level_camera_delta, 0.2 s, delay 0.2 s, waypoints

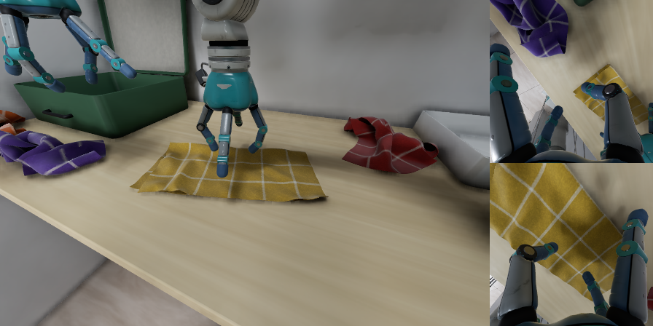R -22 157 288, 0 100 0, 100 0 -9, 56, tips 0 -35 123, 93 0 111, 0 35 123, -96 0 108. L -263 44 297, 0 100 0, 10 0 100, 43, tips 0 29 123, 96 0 108, 0 -28 124, -95 0 110. Base. Head 6 34. Camera 1015, 0 56 83, 100 0 0

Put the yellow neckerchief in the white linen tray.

R499514504499501500499t500500500i503500497m500500500r500500500 L500500500500500500501t500500500i500500501m500500500r499500499 B499500500
